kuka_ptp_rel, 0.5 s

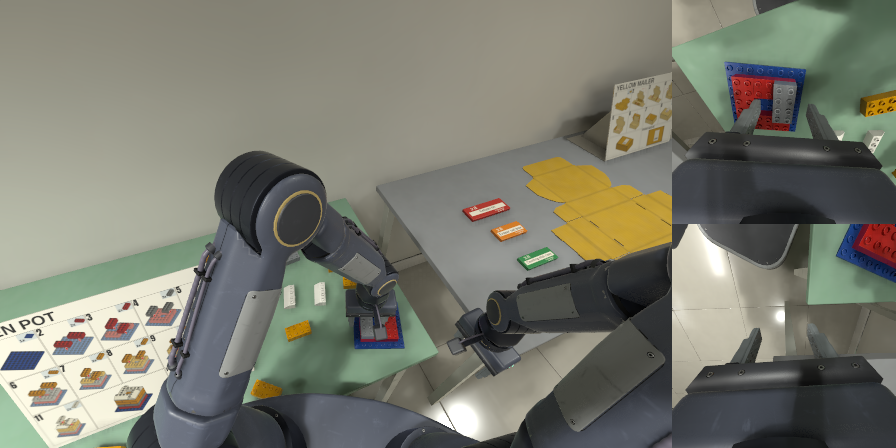R joints -17 21 -34 137 -22 21 66, 290 -264 91, 0 0 -100, 86 50 0, 66. L joints -42 54 -7 108 -19 32 61, 362 -38 60, 0 0 -100, -11 99 0, 66. Torso joints 507. Base. Camera 51 7 759, 67 7 -74, 10 -99 0

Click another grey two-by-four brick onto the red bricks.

R: PTP_REL {A1 -0.02, A2 -0.02, A3 0.00, A4 -0.02, A5 0.00, A6 0.05, A7 0.01}
L: PTP_REL {A1 14.01, A2 -5.20, A3 -0.20, A4 -4.70, A5 -1.81, A6 5.98, A7 -13.11}
